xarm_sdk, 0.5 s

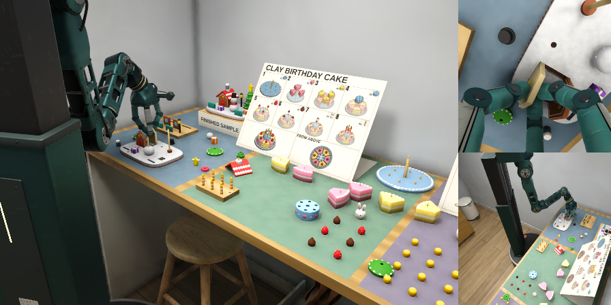R 435 -15 63, 5 -4 -100, -86 50 -7, 7, tips 0 -14 153, 9 5 151, -9 5 151. Base. Camera -646 -533 498, 89 20 -41, 22 -98 0
arm.set_servo_cartesian([435.0, -14.6, 62.7, -176.2, -0.7, -120.4])
arm.set_gripper_position(38)
arm.move_thumb(0.0, -14.4, 152.5)
arm.move_index(8.8, 5.1, 151.2)
arm.move_middle(-8.8, 5.1, 151.2)
base.move(0.0, 0.0, 0.0)

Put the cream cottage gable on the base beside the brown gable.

arm.set_servo_cartesian([435.1, -14.6, 56.6, -176.3, -0.6, -120.4])
arm.set_gripper_position(0)
arm.move_thumb(0.0, -11.5, 151.5)
arm.move_index(6.6, 4.0, 150.5)
arm.move_middle(-6.8, 4.1, 150.2)
